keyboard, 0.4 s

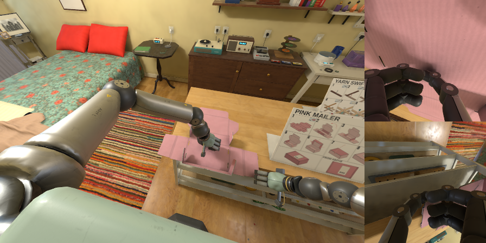R 386 715 235, -33 84 43, -92 -40 7, 0, tips 0 0 145, 23 11 108, 0 11 108, -23 11 108. L 158 690 408, 34 92 17, -90 27 35, 0, tips 0 -1 144, 23 -11 108, 0 -12 108, -23 -11 108. Base. Head 15 49. Camera 1528, 0 76 65, 100 0 0

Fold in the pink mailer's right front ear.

R> a17 r77 w13 k4 q1 j4 L> z14
